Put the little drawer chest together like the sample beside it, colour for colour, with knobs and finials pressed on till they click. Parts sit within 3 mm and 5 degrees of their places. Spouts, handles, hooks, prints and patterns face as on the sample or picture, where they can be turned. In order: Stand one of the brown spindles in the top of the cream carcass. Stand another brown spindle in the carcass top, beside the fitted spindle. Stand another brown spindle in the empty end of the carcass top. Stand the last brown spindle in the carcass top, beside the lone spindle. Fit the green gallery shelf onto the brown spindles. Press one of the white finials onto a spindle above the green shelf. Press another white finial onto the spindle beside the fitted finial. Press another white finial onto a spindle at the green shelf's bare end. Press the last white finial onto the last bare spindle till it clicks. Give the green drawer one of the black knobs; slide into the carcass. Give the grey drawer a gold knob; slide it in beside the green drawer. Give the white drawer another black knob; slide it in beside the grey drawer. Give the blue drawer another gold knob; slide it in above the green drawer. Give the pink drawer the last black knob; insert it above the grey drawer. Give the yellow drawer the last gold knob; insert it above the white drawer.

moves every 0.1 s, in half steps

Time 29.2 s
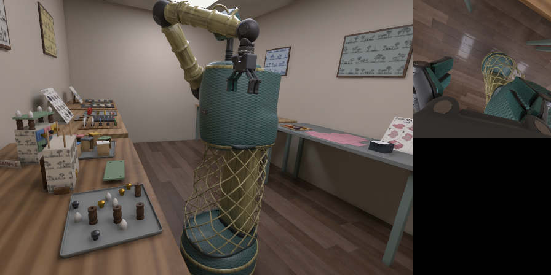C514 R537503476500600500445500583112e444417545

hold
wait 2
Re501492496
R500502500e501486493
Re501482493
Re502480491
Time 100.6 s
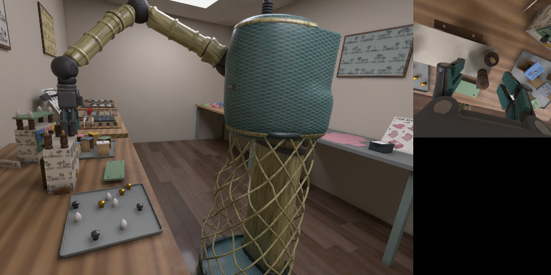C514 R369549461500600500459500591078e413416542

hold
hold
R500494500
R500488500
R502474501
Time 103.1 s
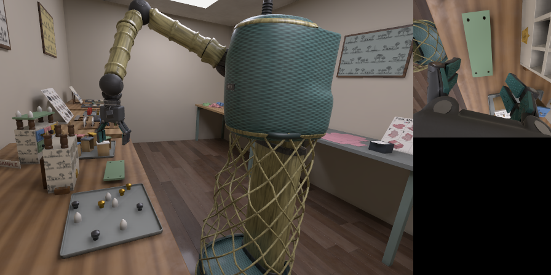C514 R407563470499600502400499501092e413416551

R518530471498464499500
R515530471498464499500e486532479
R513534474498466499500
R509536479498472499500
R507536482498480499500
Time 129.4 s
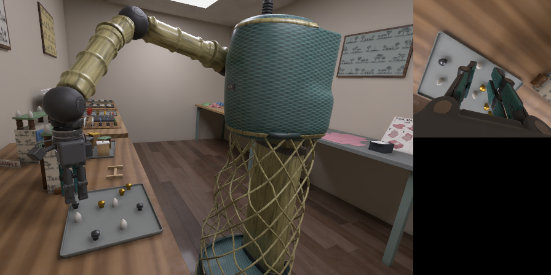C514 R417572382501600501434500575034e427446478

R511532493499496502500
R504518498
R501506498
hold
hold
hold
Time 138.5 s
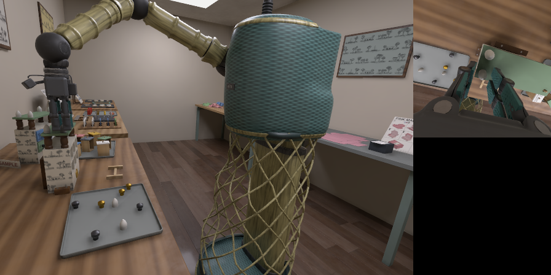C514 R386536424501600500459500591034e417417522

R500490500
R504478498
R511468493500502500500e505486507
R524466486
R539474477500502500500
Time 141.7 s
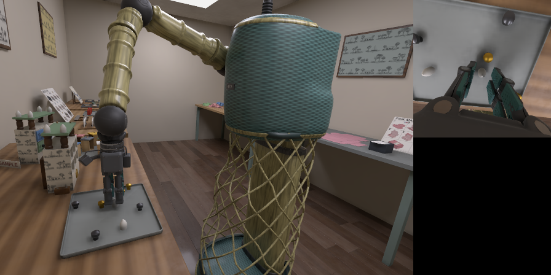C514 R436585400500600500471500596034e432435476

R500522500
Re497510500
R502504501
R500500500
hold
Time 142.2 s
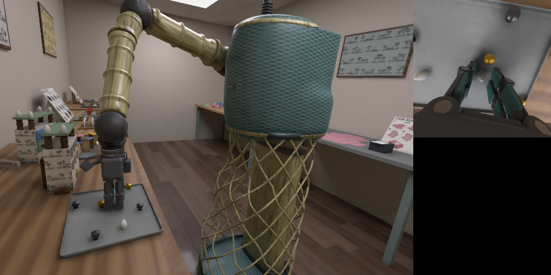C514 R436588400500600500471500596034e431438476

hold
hold
R500500500500500500466
hold
hold
hold
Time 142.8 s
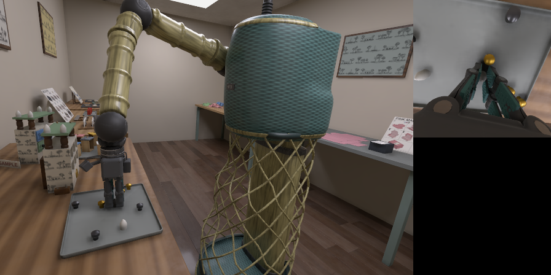C514 R436588400500600500471500596014e431438476

hold
hold
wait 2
R500492500
R500480500
R500462503
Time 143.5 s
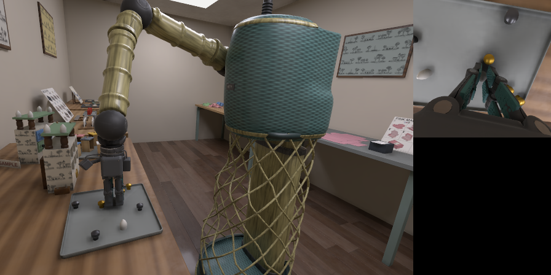C514 R436587400500600500471500596013e432436476

R498444506e497460523
R493424509e495446535
R489412517500500500500e495436545
R482404526e492430558
R477404532500500500500e490434564
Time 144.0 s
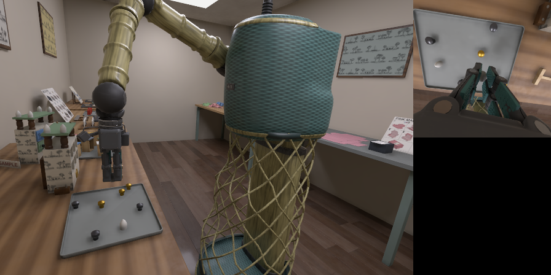C514 R433566404499600499471500596013e431421486

R469406539e491438569
R462412544500498500500e490442574
R458416549e489448578
R454420551e488456580
R448428556502498501500e487464584
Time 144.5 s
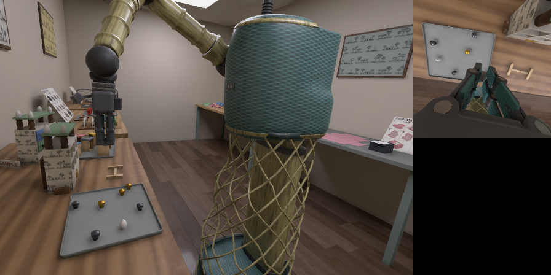C514 R423542417499600499469501595013e428405507

R441432558502496501500
R437442562501496498500
R433448564501496498500e484484584
R429454563500496500500e483492582
R424460562502494501500e486498576
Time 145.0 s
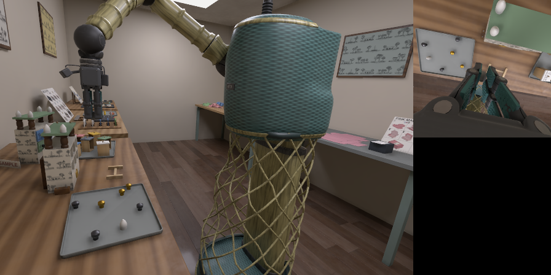C514 R405526434499600498466501594013e424399531

R420466559502494501500e486506568
R416472553503494500500e485512560
R410482548501494498500e483520550
R407490546501494498500e480526541
R403500541e479532529
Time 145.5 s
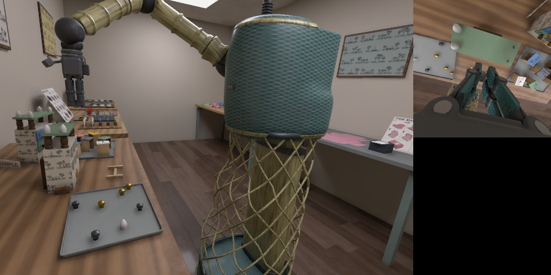C514 R382520449500600499460501592013e420404547

R406508535502498501500e478536518
R413518528
R423528523
R443536516
R464536510
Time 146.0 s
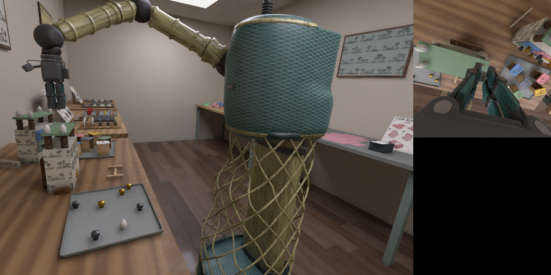C514 R359526457500600500459500591013e414414549

R482528503
R494518501
R500508500500498500500
hold
hold
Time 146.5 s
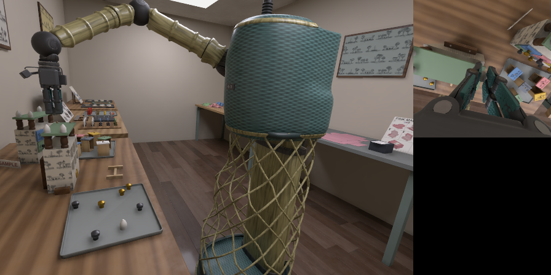C514 R357530458500600500459500591013e413417548

hold
hold
R501498498
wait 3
R505506497e496508502
R509514495
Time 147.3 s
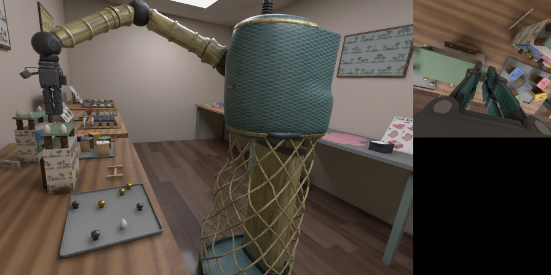C514 R357530457500600500459500591013e412417548

R511522493
R511522493
R508520496
R504516498
R500512500
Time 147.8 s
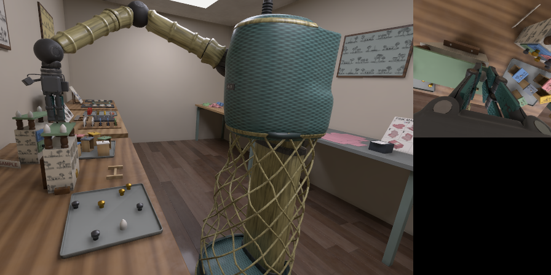C514 R359536456500600500459500591013e412419546

R500512500
hold
hold
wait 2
R500506500
R501510498
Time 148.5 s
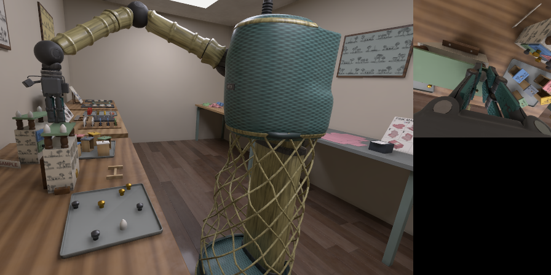C514 R359538456500600500459500591013e411420546

R501516498
R501522498
R500526500
R500530500
hold
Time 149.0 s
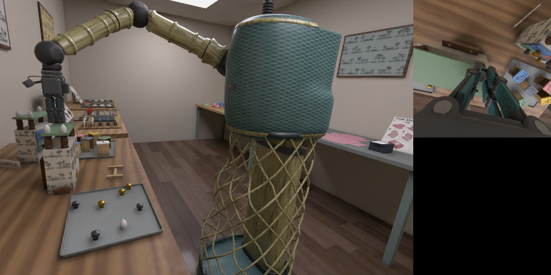C514 R359538457499600500459500591013e411420545

hold
R501524498
R501520498
R501512498
R501506498e498506503
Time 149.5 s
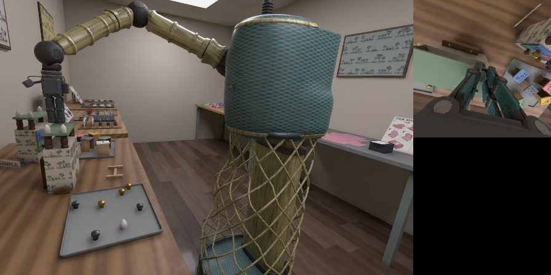C514 R359538457500600500459500591013e411420545

R501500498e498506503
R501496498
hold
hold
R501496498500500500521
hold
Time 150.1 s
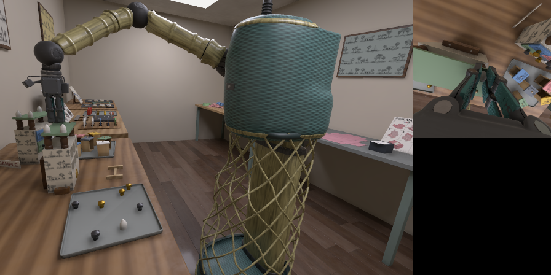C514 R359538456500600500459500591013e411420546

hold
hold
R501496498
R501488498
R504474498
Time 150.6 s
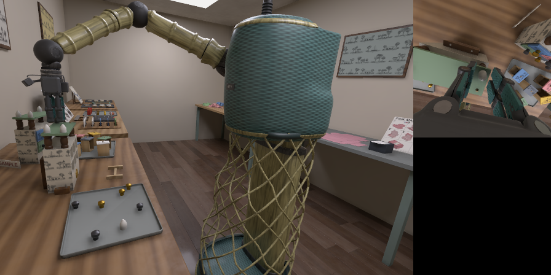C514 R359536456500600500459500591034e412420546

R508456493
R520444485e512472502
R535440472e515468497
R548448459501496498500e517466485
R562462448501494498500e517470473
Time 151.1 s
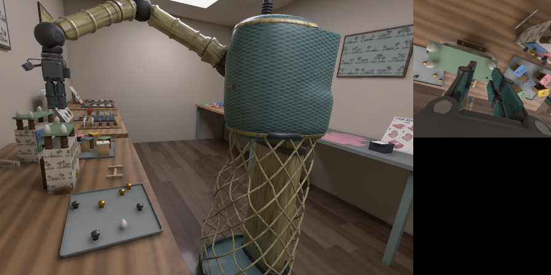C514 R364524452500600500458500591034e415411545

R574480436500492500500e516476461
R581498431500488500500e513484454
R583508431500486500500e512490450
R582514433498484499500e511496448
R582520433498480499500e511502445
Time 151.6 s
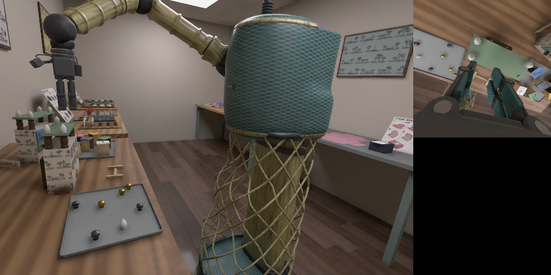C514 R385521434500600500449500586034e419407533

R581524431500478500500e509508441
R578530432500478500500e509512438
R577538433500478500500e507518437
R574544436498476499500
R573548438498476499500
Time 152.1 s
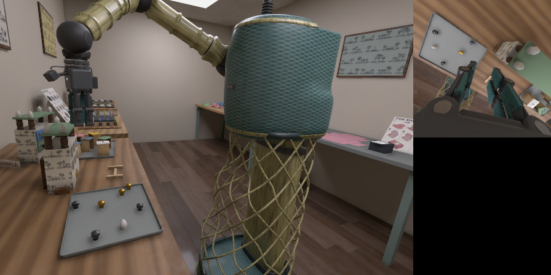C514 R406529415500600500432500573034e422411515

R569554440500478500500e511530432
R567558438499478502500e511536432
R567562441500480500500e512540430
R566562443500482500500e515542430
R566562443497482500500e519542431
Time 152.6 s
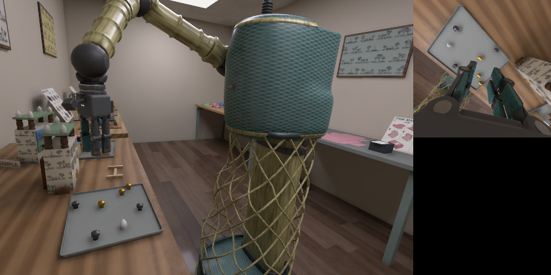C514 R425545399500600501419499558034e425421495

R567560441498484499500e522544431
R568560444500488500500e525546430
R566562443499490502500e528546433
R562566448500492500500
R553566453500494500500
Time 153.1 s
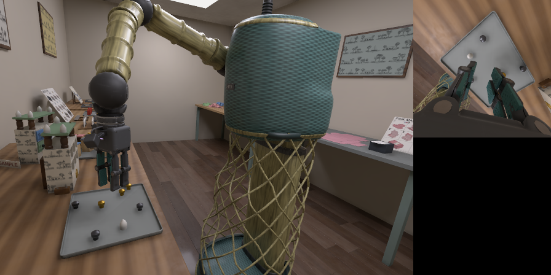C514 R444564382500600501412500547034e432434476

R543566465
R529558477e515542468
R516542487497500500500
R509528495
R501514498
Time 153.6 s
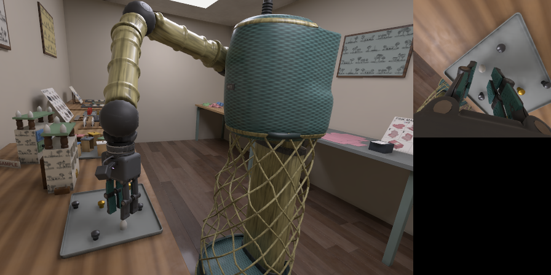C514 R451577376500600500411500546034e437444467

hold
hold
hold
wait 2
R500510500
R500524500
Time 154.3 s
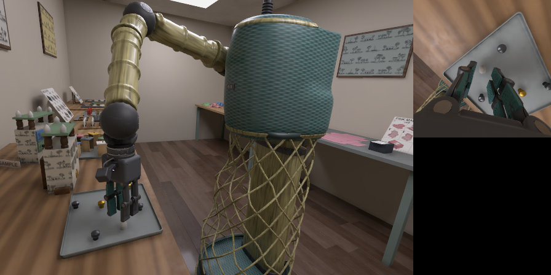C514 R451579375500600500411500546034e437445466

R500536500
R500538500
R500532500e498526496
R500522500
hold
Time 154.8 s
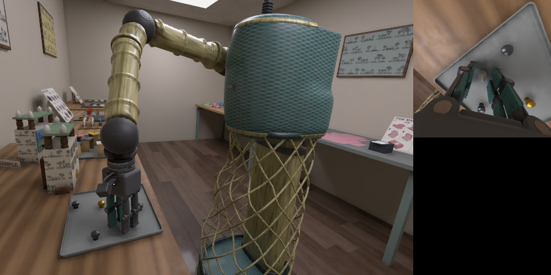C514 R451588375500600500411500546034e437452465

R502502501
hold
hold
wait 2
R500500500500500500466
hold
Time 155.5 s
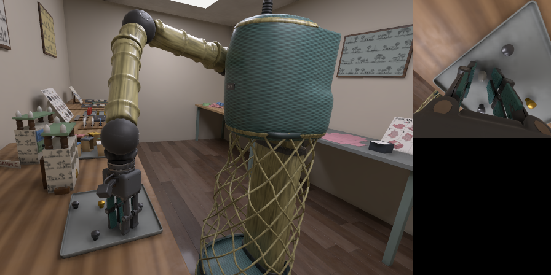C514 R451588375500600500411500546034e437452465

hold
hold
hold
hold
R500492500
R500482500
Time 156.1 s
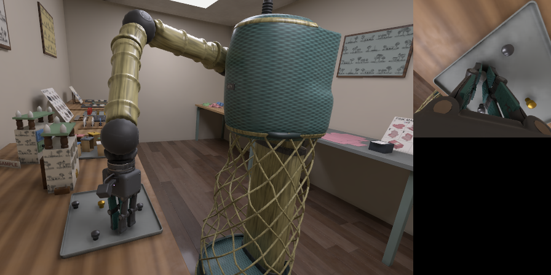C514 R451588375500600500411500546013e437452465

R500464503
R498446506
R493428512e489450527
R489420520503502500500e486442537
R479416532503504500500e483436543
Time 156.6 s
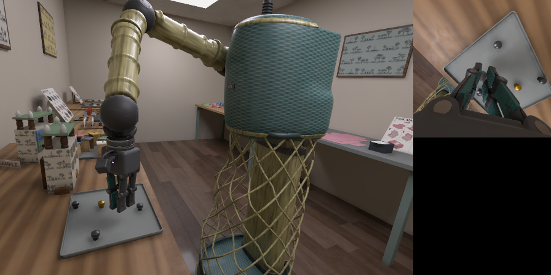C514 R450575377499600500411500546013e436439470

R472416542503506500500e482434552
R466420552503508500500e478436559
R461426558503508500500e479438565
R454434563502510501500e478442569
R452440567502510501500
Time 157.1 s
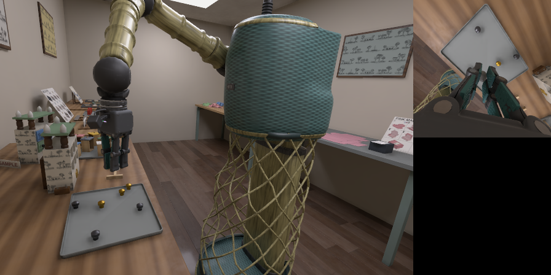C514 R442553391499600501414499551013e430422487

R448446568501510498500
R445452572501512498500e476462578
R441458573500512500500e476466581
R440462575500512500500e481468582
R440462575500512500500e482472583
